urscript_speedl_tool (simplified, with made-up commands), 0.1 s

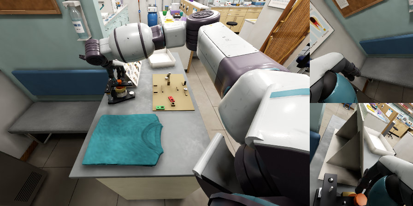R -232 433 629, 0 100 0, 39 0 92, 23, tips 21 36 153, 34 80 154, 9 81 154. L -564 108 209, 0 100 0, 73 1 -68, 119, tips 22 14 152, 30 -130 154, 6 -130 154. Base. Head -47 45. Camera 574, 0 71 70, 100 0 0

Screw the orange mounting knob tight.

right: speedl(in_tool([-0.001, 0.002, -0.012, 0.00, 0.00, 0.00]), a=5)
right: rq_move(203)
right: set_thumb([0.000, 0.000, 0.000])
right: set_index([0.000, 0.000, 0.000])
right: set_middle([0.000, 0.000, 0.000])
left: speedl(in_tool([0.000, 0.000, 0.000, 0.00, 0.00, 0.00]), a=5)
left: rq_move(0)
left: set_thumb([0.000, 0.000, 0.000])
left: set_index([0.000, 0.000, 0.000])
left: set_middle([0.000, 0.000, 0.000])
set_base([0.000, 0.000, 0.00])
set_head([0.00, 0.00])
